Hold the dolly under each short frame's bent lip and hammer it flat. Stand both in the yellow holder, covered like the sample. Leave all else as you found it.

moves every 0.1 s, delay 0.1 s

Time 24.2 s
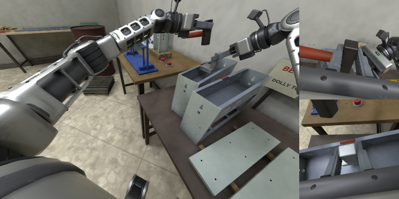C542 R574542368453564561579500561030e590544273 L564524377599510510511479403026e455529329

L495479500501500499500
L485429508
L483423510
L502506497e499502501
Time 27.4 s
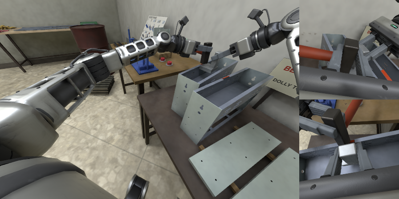C542 R574543368453563561579500562030e590544272 L567534374598516511512491401026e454537328

L493417496505500503500
L501494496504500502500
L510588499e498548503
L507579502e497543502
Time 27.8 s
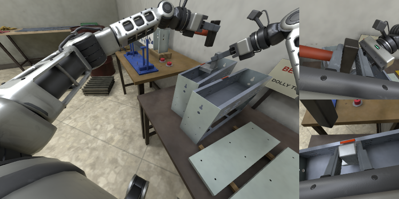C542 R574543368453564561579500561030e590545273 L567522373597519512513496401026e455524328

L498494499
L501502497
hold
hold
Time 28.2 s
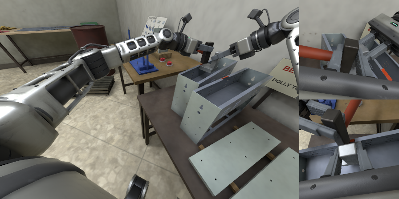C542 R574542368453564561579500562030e590544273 L568535373598519512513495401026e454534328

hold
L500497499500500499500
L498481499501500500500
L494432498504499502500
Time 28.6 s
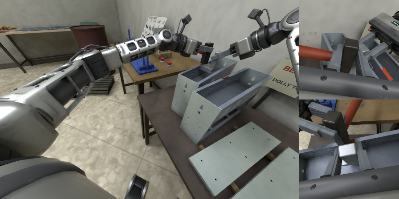C542 R574542368453563561579500562030e590544273 L568534373598518511512495401026e454534328

L491400496506499503500
L494431494505499502500e505457494
L498480498e500486497
Le499499500
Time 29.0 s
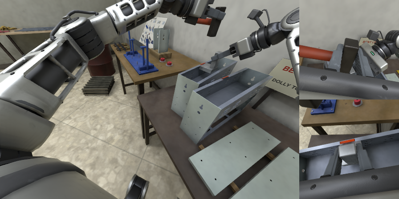C542 R574542368453564561579500561030e590544273 L566506372597522514514501401026e455516327

hold
hold
R499497500
R499498501500499499500
